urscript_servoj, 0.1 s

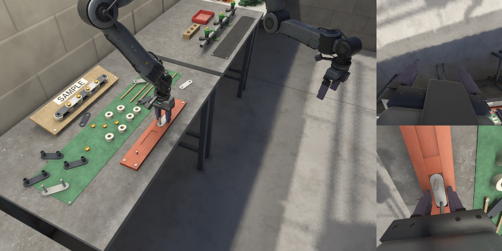R joints 12 77 -91 112 -14 -35 -17, 103 -388 877, 0 -1 -100, -90 -43 0, 39. L joints 17 -2 -7 84 0 -101 7, 525 186 1014, 0 0 -100, 0 -100 0, 94. Torso joints 658. Base. Camera 857 -876 1726, -54 46 -71, 63 78 2
servoj([0.2053, 1.3373, -1.5833, 1.9532, -0.2381, -0.6073, -0.3025]) # right
rq_move(148) # right
servoj([0.2932, -0.0364, -0.1177, 1.4649, -0.0036, -1.7602, 0.1268]) # left
rq_move(0) # left
set_torso([0.658])
set_base([0.000, 0.000, 0.0000])

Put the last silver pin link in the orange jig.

servoj([0.2061, 1.3464, -1.5817, 1.9649, -0.2415, -0.6098, -0.3005]) # right
rq_move(135) # right
set_base([0.000, 0.000, 0.0003])
